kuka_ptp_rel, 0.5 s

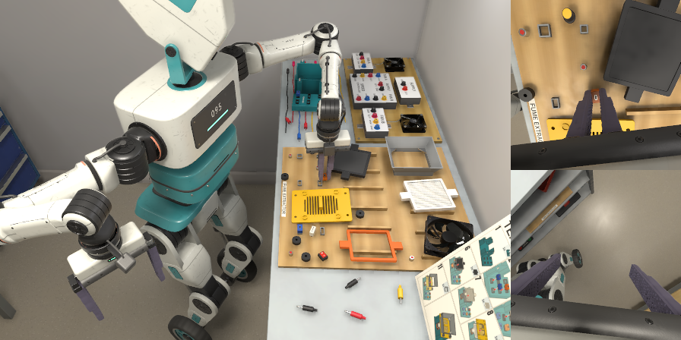R joints 82 112 -54 125 -70 112 -139, 220 -470 229, 0 0 -100, -40 -92 0, 128. L joints 95 52 -106 120 86 -78 9, 382 211 34, 0 0 -100, 86 51 0, 14. Torso joints 371. Base. Camera 705 -711 993, -39 61 -69, 87 48 -6

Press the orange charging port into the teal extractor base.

R: PTP_REL {A1 -0.04, A2 0.12, A3 -0.27, A4 0.20, A5 -0.12, A6 -0.31, A7 0.00}
L: PTP_REL {A1 6.58, A2 15.22, A3 0.17, A4 8.62, A5 3.40, A6 -5.01, A7 -9.15}
L: GRIP(0.0)
SET_torso({t1 1.7})
